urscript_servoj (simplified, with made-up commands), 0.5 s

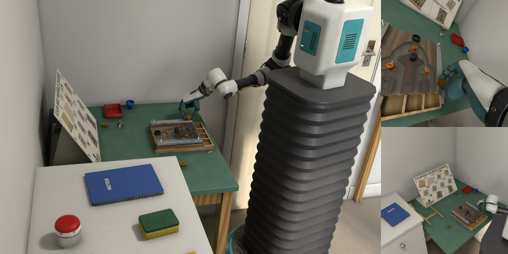R joints -22 22 110 -9 -64 57, 319 -391 61, 0 1 -100, 75 -66 0, 17, tips 14 31 124, 24 64 125, 6 62 125, -10 43 56, -22 42 51. Torso joints 453. Base. Camera 1178 1113 978, -44 -76 -49, -88 47 6
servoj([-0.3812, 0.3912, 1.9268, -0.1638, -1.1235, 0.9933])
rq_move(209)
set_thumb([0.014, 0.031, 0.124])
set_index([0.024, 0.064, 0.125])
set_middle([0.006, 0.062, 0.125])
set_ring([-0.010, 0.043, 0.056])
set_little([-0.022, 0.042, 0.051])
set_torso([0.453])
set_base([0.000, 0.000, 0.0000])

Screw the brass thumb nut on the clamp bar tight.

servoj([-0.1130, 0.1737, 1.7263, -0.4752, -1.6173, 1.5602])
rq_move(249)
set_thumb([0.018, 0.052, 0.116])
set_index([0.023, 0.054, 0.122])
set_middle([0.006, 0.055, 0.121])
set_ring([-0.010, 0.044, 0.055])
set_base([0.000, 0.000, -0.0005])
